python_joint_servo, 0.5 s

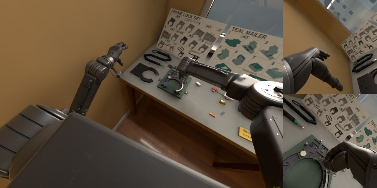R joints 81 9 -105 66 48 -63 85, 649 -24 846, 2 -2 -100, 98 -20 2, 5, tips 13 29 104, 20 47 105, 5 47 105, -8 35 47, -18 35 43. L joints -4 29 12 131 18 -47 15, 521 312 997, 70 0 -71, -71 -1 -70, 81, tips 13 10 103, 18 -89 104, 3 -90 105, -11 -90 102, -24 -88 86. Torso joints 708. Base. Camera 118 30 1364, 49 22 -84, 40 -91 0
right.servo_j([1.420, 0.162, -1.831, 1.144, 0.840, -1.108, 1.485])
right.gripper.move(0.005)
right.move_thumb(0.013, 0.029, 0.104)
right.move_index(0.020, 0.047, 0.105)
right.move_middle(0.005, 0.047, 0.105)
right.move_ring(-0.008, 0.035, 0.047)
right.move_little(-0.018, 0.035, 0.043)
left.servo_j([-0.066, 0.499, 0.201, 2.290, 0.322, -0.817, 0.264])
left.gripper.move(0.081)
left.move_thumb(0.013, 0.010, 0.103)
left.move_index(0.018, -0.089, 0.104)
left.move_middle(0.003, -0.090, 0.105)
left.move_ring(-0.011, -0.090, 0.102)
left.move_little(-0.024, -0.088, 0.086)
torso.move(0.708)
base.move(0.000, 0.000, 0.000)

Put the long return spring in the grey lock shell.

right.servo_j([1.365, 0.039, -1.819, 0.912, 0.845, -1.024, 1.406])
right.gripper.move(0.000)
right.move_thumb(0.014, 0.041, 0.100)
right.move_index(0.019, 0.040, 0.103)
right.move_middle(0.005, 0.041, 0.102)
left.servo_j([-0.067, 0.500, 0.201, 2.290, 0.323, -0.815, 0.264])
